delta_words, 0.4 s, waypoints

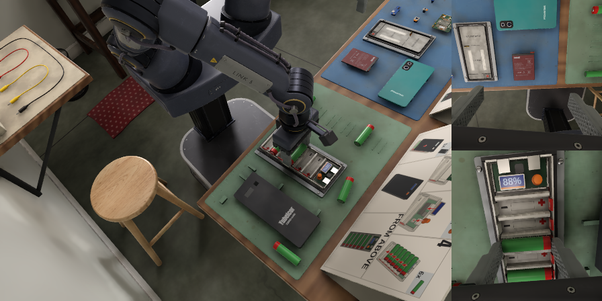R 36 704 411, 0 100 0, -68 0 -73, 64. L 259 507 695, 0 100 0, -77 0 -64, 110. Base. Camera 742, -17 84 52, 98 20 0

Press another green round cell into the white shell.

R down 8 tipaway 0 close 11 L right 1 B500500500
